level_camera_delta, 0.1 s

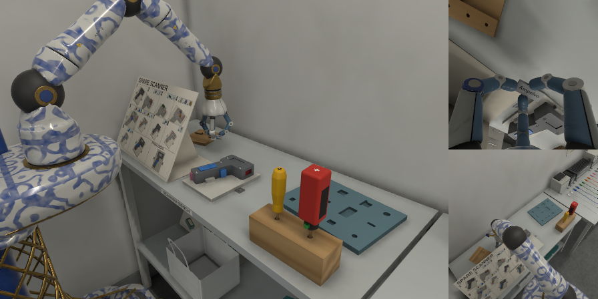R -52 432 1057, 0 100 2, 80 1 -60, 23, tips 0 -19 131, 18 9 132, -18 9 133. Base. Camera 1303, -2 42 91, 100 5 0

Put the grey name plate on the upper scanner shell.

R520497454500508501496t500500500i497499499m503499499 B500500500
